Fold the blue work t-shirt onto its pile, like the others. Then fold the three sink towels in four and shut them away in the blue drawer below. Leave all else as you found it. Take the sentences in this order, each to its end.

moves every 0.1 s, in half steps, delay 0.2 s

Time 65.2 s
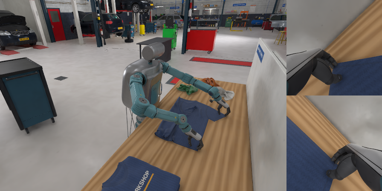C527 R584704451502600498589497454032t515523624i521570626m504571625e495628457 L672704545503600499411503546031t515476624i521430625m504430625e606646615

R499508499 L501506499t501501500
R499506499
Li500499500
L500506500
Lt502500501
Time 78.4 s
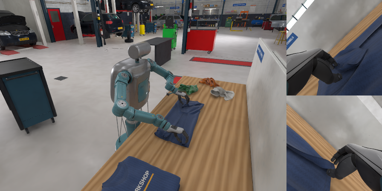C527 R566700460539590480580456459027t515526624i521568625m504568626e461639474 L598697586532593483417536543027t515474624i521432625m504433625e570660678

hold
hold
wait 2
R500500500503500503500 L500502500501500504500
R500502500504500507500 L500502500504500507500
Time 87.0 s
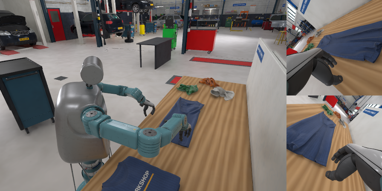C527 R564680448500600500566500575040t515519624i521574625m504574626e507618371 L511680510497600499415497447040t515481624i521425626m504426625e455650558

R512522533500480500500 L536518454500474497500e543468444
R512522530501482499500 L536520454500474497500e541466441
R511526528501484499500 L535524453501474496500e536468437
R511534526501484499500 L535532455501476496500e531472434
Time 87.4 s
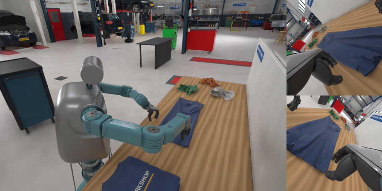C527 R566685455500600500555500583040t515519624i521574625m504574626e510622379 L519684500499600500427499431040t515481624i521425626m504426625e465643546

R509540524501484499500 L532540458501478499500e525480431
R508546520501488499500 L529548464501480499500e515498432
R505546517501490499500 L523550469503482497500e508514434
R504536513501492499500 L517544478503486497500
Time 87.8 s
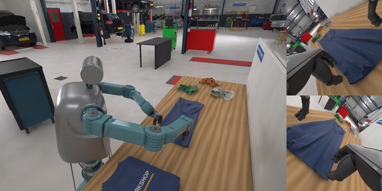C527 R568693460500600501546499589040t515519624i521574625m504574626e512628386 L526692491500600501440501420040t515481624i521425626m504426625e470639531

R503526509501494499500 L512532483500492497500
R503514503501496499500 L506516492499496499500
L503506497
hold
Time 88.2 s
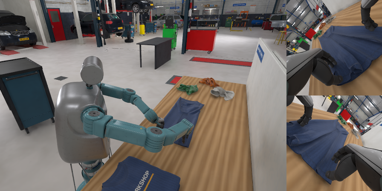C527 R569699462501600502541498591040t515519624i521574625m504574626e512632389 L529699487501600502446503416040t515481624i521425626m504426625e470642523

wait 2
R501504501 L500504500
R501512501 L500512500
R500520503 L500520500
R501522504 L501522501
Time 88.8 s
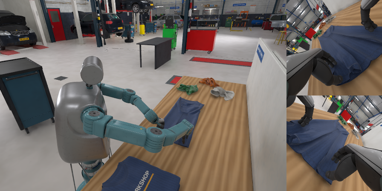C527 R569700462501600502541497591040t515519624i521574625m504574626e512633390 L529700487501600502446502416040t515481624i521425626m504426625e470643522

R503520503 L501522501
R503520503 L501520501
R501518501 L499514501
R500516500 L499510501
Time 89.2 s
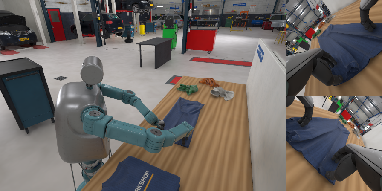C527 R570704463501600502541497591040t515519624i521574625m504574625e512636392 L529704487502600502446503416040t514481624i521425626m504426625e469645521

R500514500 L501508501
R499512499t500502500 Lt501501501
R499510499 L500506500i501501500
R499508499t500503501m501500500
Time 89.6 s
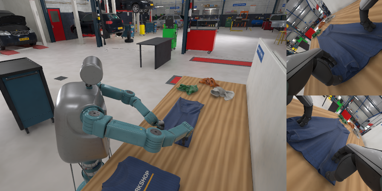C527 R570704463501600502542498591041t515518624i521574625m504574625e512636392 L529704487502600502446502416040t515480624i521425626m504425625e469645521

Ri501501500
Li500501499
Rt500503500m500501500
Lm499500500
Ri499500500m499500500
Rt500506499i499497500m500497500 Lt501498500i500501500m500503500
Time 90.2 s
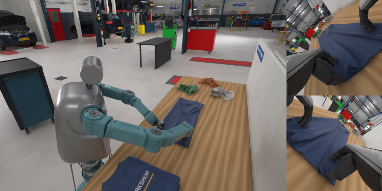C527 R570704463501600502541498591041t515519625i521574625m504575625e512635392 L529704487502600502446502416039t515480624i521426625m504426625e469645521

R501508501t500507499i500495500m500495500 L500506503t501495500i500503501m500505500
R503508503i500495500m500495500 L501506504
R501508504i500495500m500495500 L504506507i500504500m500505500
R501508504t500504500i500495500m500495500 L504506507t500495500i500505500m500505500
R501508504i500495500m500495500 L504504507t500495500i500506500m500505500
R501508504t500504500i500495500m500495500 L504504507t500495500m500505500
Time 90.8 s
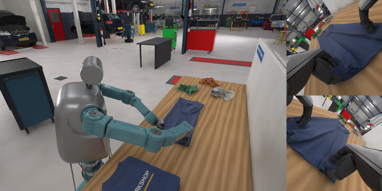C527 R570704464501600502541497591030t515524624i521569625m504569625e512636393 L529704488501600502446502416032t515478625i521430625m504431625e469645522

R501508504t500504500i500495500m500495500 L503506506t500494500i500505500m500505500
R501510504t501505500i500495500m500495500 L503506506t500494500i500506500m500505500
R501510504i500494500m500494500 L503506506t500494500i500506500m500506500
R503508503t501505500i500494500m500494500 L503506506t500494500i500506500m500506500
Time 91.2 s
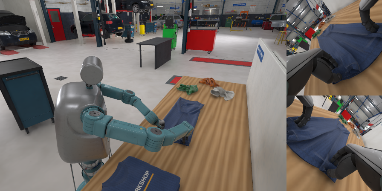C527 R571704465501600502541497591022t514527624i521563626m504564626e512636394 L530704489502600502446502416023t515473625i521436626m504436626e469645522

R503510503t500505500i500494500m500494500 L503506506t501493500i500507500m500506500
R501510504t500505500i500494500m500494500 L504506507t501492499i500507499m500506499
R501510504t500506500i500493500m500493500 Lt501491499i500507499m500506499
R501510504t500501499i500493499m500493499 L506506506t501496499i499507499m500506499
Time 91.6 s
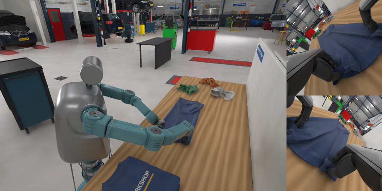C527 R571704466501600502541497591013t515530625i521557626m504558626e512636396 L530703489502600502446502416013t514470626i522442626m504442626e469645523

R500510503i500492498m500492498 L504506507m500505500
R500510503m500492498 L504506507i500506499m500506500
Rt502519495i499490496m500494497 Li500506499m501506500
Rt504534488i498483491m501491494 Lt501494498i500503499m501502499
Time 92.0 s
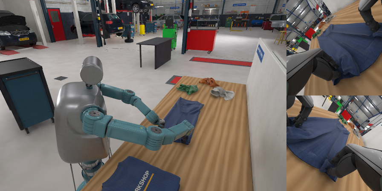C527 R571704467501600502541497591008t514528625i521550625m504552626e512636397 L531703490502600502446502416006t515469625i521448626m504447626e469645523

Rt506543481i497477487m501488492 Lt502479494i498510496m501505497
Rm501488493 Lt504465486i498518491m501510494
Lt506456479i497523487m501514492
Rt505540480
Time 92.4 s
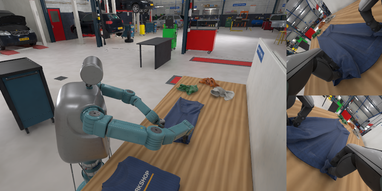C527 R571704467501600502541497591003t514532624i520548625m506550625e512636397 L531703491502600502446502416003t514469625i520452625m504450625e469645523

Ri497476487
Rm497488493 Lt506458479i497525486
Rt505540480
Rt506541480m498487493
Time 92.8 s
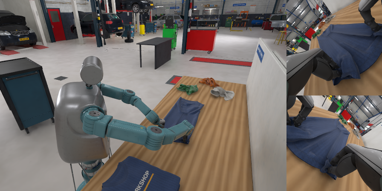C527 R571704467501600502541497591002t515532624i521548625m508550625e512636397 L531704491502600502446502416001t515466625i521451625m503450625e469645523

R501502501i497476486m499486493 L501498504
R504494504499500501500t506542480 L503490509i497526486
R507480510i496475486 L507476513m502515492
R508464514499500501500m501486492 L508462514499500501500
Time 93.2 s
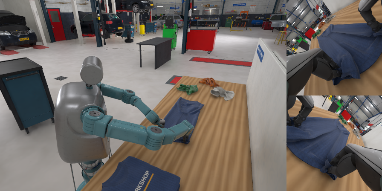C527 R571703467501600502541497591002t514532625i521547625m504550625e513636397 L531703491501600502446502416001t515466625i521450625m503450626e470644524

R507458516499500501500 L507460516
R507462516497500500500t506543479 L507462516499498501500t506458478
R507472513497500500500m501485492 L507470513499498501500
R506478509499500501500 L506478509
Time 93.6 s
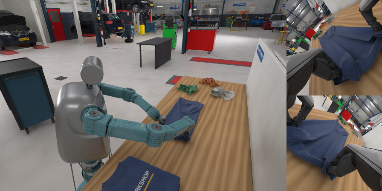C527 R573696470500600501541499591002t514532625i521547625m504550626e514632400 L533696494501600501446502416001t515466625i521450625m504450626e470640527

R503488506 L503488506
hold
R500498500 L500500500
hold
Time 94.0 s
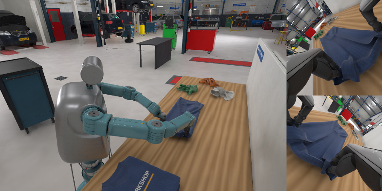C527 R574692472500600500541500591002t514532625i521547625m504550626e514631402 L534692496500600501447501415001t515466625i521450625m504450626e471639528

hold
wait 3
R501500501 L500498500
R504488507 L503488506
R507472513501500499500 L507474513e504478510
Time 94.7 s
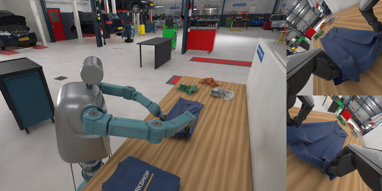C527 R574692472500600500541500591002t514532625i521547625m504550626e514631402 L534691496500600501447501415001t515466625i521450625m504450626e471639528

R511454520503500497500 L511456523501502499500e507458519
R512442527504500499500 L514442529503502497500e508448523
R515436530504500499500 L515436530504500499500
R515436530504500499500 L515438530504500499500
